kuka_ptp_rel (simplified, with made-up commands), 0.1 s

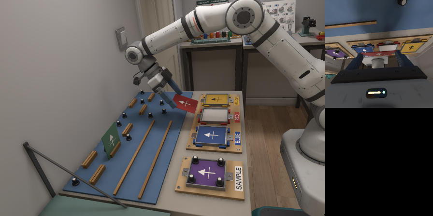R joints 7 37 73 -2 104 -4, 562 -69 120, -57 3 -82, -6 -100 0, 95. Torso joints 415. Base. Camera 403 676 506, 25 -84 -48, -97 -21 -13

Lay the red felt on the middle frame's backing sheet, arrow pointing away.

PTP_REL {A1 1.15, A2 0.62, A3 1.79, A4 -0.81, A5 0.18, A6 -0.99}
GRIP(92.9)
